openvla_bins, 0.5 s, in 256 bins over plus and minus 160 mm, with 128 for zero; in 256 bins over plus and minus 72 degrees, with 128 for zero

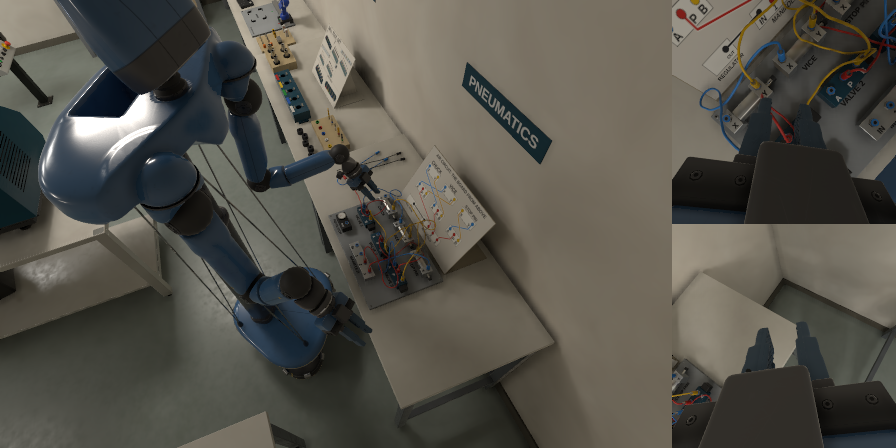R 67 280 919, 73 64 26, -49 74 -45, 26. L 152 -119 1464, 62 63 47, -57 77 -28, 26. Base. Camera 2134, -10 -57 -82

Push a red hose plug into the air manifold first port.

128 128 128 128 128 128 72 137 79 165 168 103 150 72 128 128 128
